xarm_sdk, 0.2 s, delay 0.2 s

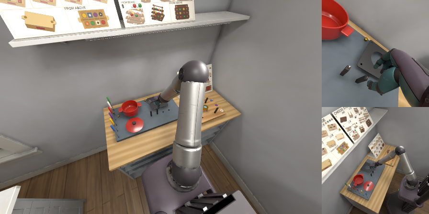R 595 -93 133, 3 0 -100, 100 -2 3, 22, tips 15 21 125, 15 72 126, 7 44 74, -10 40 66, -21 39 60. Base. Camera 14 122 832, 60 -26 -76, -39 -92 0
arm.set_servo_cartesian([595.1, -93.3, 133.5, 178.5, 0.0, 88.6])
arm.set_gripper_position(191)
arm.move_thumb(14.8, 21.4, 124.7)
arm.move_index(15.2, 72.4, 125.6)
arm.move_middle(6.6, 43.6, 74.1)
arm.move_ring(-10.0, 40.3, 65.9)
arm.move_little(-21.2, 38.7, 59.5)
base.move(0.0, 0.0, 0.0)

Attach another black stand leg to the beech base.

arm.set_servo_cartesian([588.3, -89.3, 135.2, 178.3, -0.4, 89.1])
arm.move_index(15.0, 72.6, 124.8)
arm.move_middle(6.6, 43.7, 73.6)
arm.move_ring(-10.2, 39.7, 65.2)
arm.move_little(-20.7, 38.7, 58.8)
base.move(0.0, 0.1, 0.0)
